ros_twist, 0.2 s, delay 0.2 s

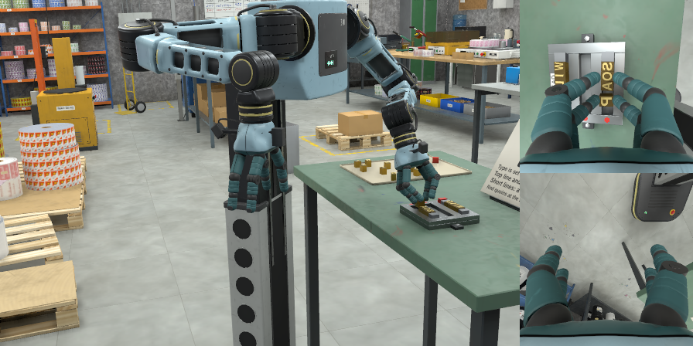R 151 -482 1071, 0 0 -100, 0 100 0, 112, tips 19 -66 131, 19 66 131, -19 66 131, -19 -66 131. L 323 74 923, 37 -23 -90, -73 -68 -13, 15, tips 19 16 131, 19 -15 131, -19 -16 131, -19 16 131. Base. Camera 627 -1361 1369, -46 85 -25, 88 46 -4

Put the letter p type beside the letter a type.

right_twist: {linear: {x: 0.000, y: 0.000, z: 0.000}, angular: {x: 0.00, y: 0.00, z: 0.00}}
right_gripper: {position: 0.112}
right_thumb: {thumb_x: 0.000, thumb_y: 0.000, thumb_z: 0.000}
right_index: {index_x: 0.000, index_y: 0.000, index_z: 0.000}
right_middle: {middle_x: 0.000, middle_y: 0.000, middle_z: 0.000}
right_ring: {ring_x: 0.000, ring_y: 0.000, ring_z: 0.000}
left_twist: {linear: {x: -0.006, y: -0.007, z: -0.009}, angular: {x: 0.00, y: 0.00, z: 0.00}}
left_gripper: {position: 0.015}
left_thumb: {thumb_x: 0.000, thumb_y: 0.000, thumb_z: 0.000}
left_index: {index_x: 0.000, index_y: 0.000, index_z: 0.000}
left_middle: {middle_x: 0.000, middle_y: 0.005, middle_z: 0.000}
left_ring: {ring_x: 0.000, ring_y: 0.000, ring_z: 0.000}
cmd_vel: {linear: {x: 0.000, y: 0.000}, angular: {z: 0.00}}
